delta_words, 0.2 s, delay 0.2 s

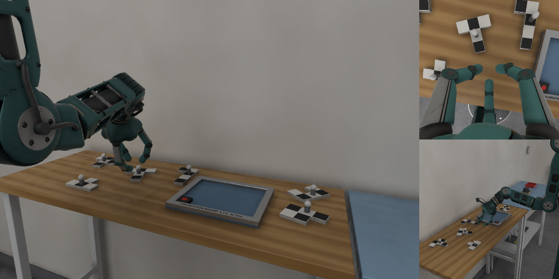R -206 240 724, 9 91 41, 74 21 -63, 29, tips 0 -23 152, 20 11 153, -20 11 153. Camera 328, 0 24 97, 100 -1 0

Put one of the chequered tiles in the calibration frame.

R left 66 up 4 ccw 14 open 1t500500500i500500500m500500500
